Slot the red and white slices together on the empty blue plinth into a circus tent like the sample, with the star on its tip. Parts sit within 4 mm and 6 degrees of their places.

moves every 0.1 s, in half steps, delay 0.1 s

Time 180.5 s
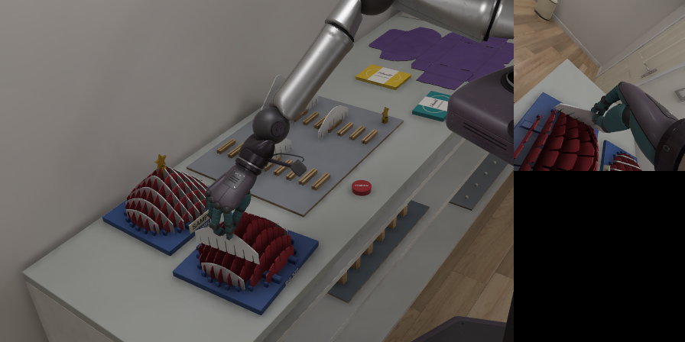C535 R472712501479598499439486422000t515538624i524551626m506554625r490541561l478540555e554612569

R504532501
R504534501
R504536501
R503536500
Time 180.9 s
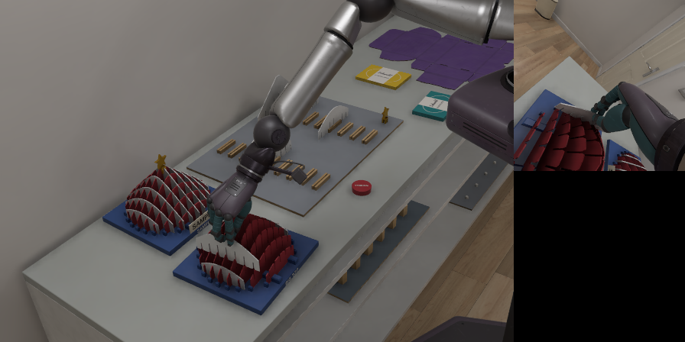C535 R472716502479598499439486422000t515538624i524551626m506554625r490541561l478540555e553617570

R503536500
R503536497
R501532498
R501522498
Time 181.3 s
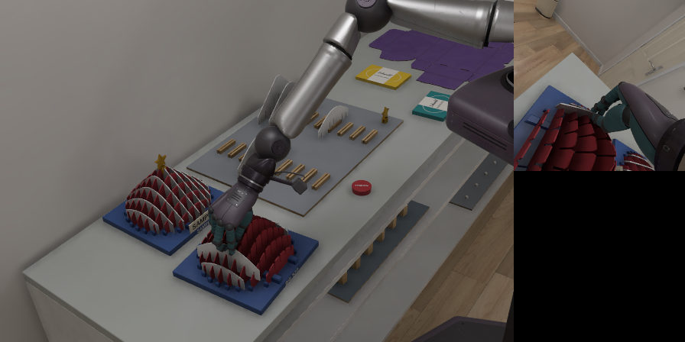C535 R472724502479598499439486422000t515539624i524551626m506554625r490541561l478540555e553622569

hold
hold
Rt501503499i500498499m500498499
hold
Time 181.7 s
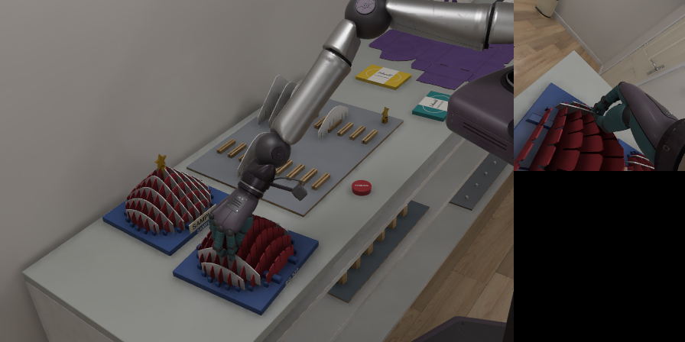C535 R472726502479598499439486422000t515539624i524551626m506554625r490541561l478540555e552625569

hold
R503500500
Rt501503499
Rt500501500m500499500
Rt500499500i500501501m500501500
Rt500497500i500504501m500504500
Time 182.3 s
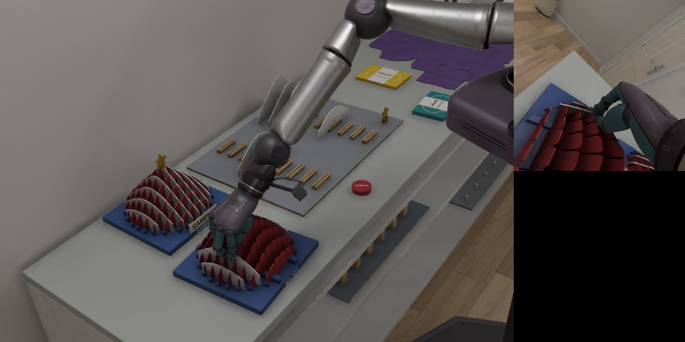C535 R472726501479598499439486422000t514537624i524550625m506553624r490541561l478540555e552625569

Rt500495500i501506501m500506500
R503498500t501491500i499514500m500508501r500500502l500500502
Rt501491500i500513501l501499503
Rt501492500i499506499r500500502
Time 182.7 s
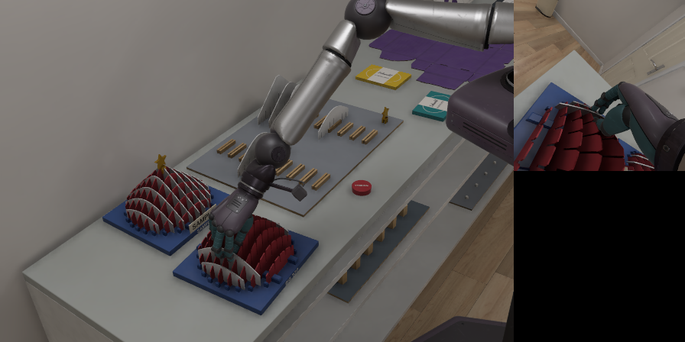C535 R472727502479598499439486422014t514532624i524560626m506561625r490541562l478540556e552625569

Rt501494500i500500499r500500502l501499502
Rr500500502l500500502
Rr500500502
Rt502499501r500500502
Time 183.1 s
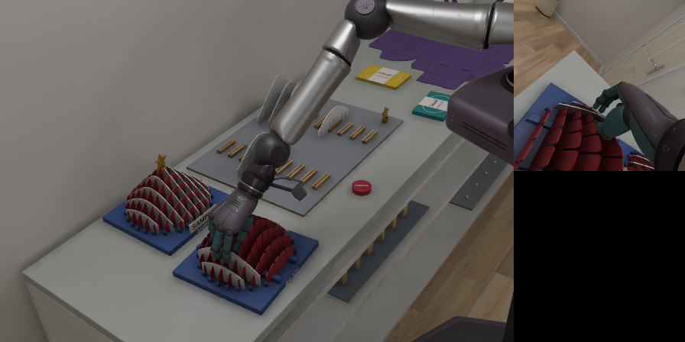C535 R472727501479598499439486422021t514526624i524563626m506563625r490541564l479539559e552625569

Rr500499501
hold
R504496498t502501500
R504486498
R504474498t502501500
R503448500t502501500
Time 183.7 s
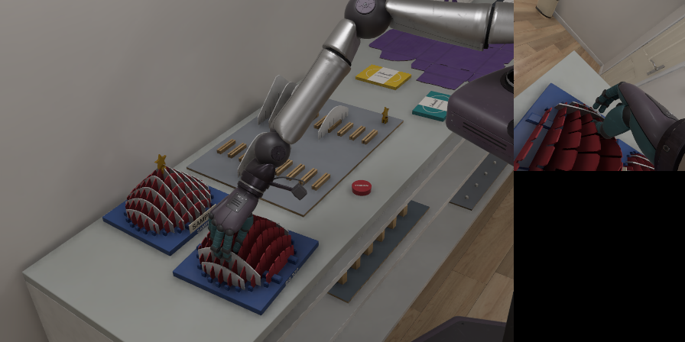C535 R472726501479598499439486422021t515527624i524563626m506563625r490540566l479539559e552625569

R505428504500502500500t501502500
R510414516500506500500t500502500
R518414534497510500500t499503500
R530426560497516500500
